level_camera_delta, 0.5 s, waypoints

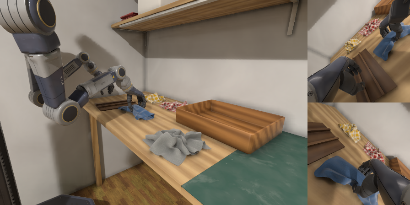R -102 279 884, 1 100 1, 71 -2 70, 35, tips 15 24 124, 21 74 125, 3 74 126, -12 76 121, -27 71 109. L -299 216 1015, 1 100 0, -88 0 -47, 30, tips 15 -24 124, 21 -69 125, 4 -69 125, -12 -70 122, -28 -72 109. Base. Camera 1070, 0 27 96, 100 -1 0

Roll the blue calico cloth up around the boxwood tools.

R502497502500500500489t500507499i500496500m500496499r500500500l500499500 L500500500500500500499t500500500i500500500m500500500r500500500l500500500 B500500500
